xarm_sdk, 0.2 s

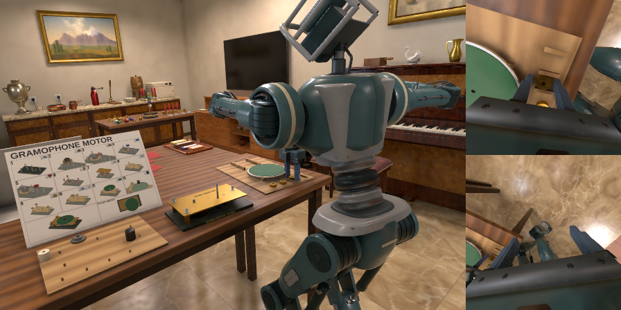R 267 -371 975, 0 0 -100, -58 -82 0, 101. L 314 -54 823, 0 0 -100, -100 -10 0, 42. Base. Camera -621 671 1272, 86 -42 -28, -45 -89 -6
right.set_servo_cartesian([267.4, -370.6, 974.9, 180.0, 0.3, -35.1])
right.set_gripper_position(782)
left.set_servo_cartesian([313.6, -53.6, 823.2, 179.8, -0.3, -84.4])
left.set_gripper_position(328)
base.move(0.0, 0.0, 0.0)

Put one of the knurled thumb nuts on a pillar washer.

left.set_servo_cartesian([313.7, -53.6, 823.4, 179.8, -0.3, -84.9])
left.set_gripper_position(297)
base.move(0.0, -0.1, 0.0)
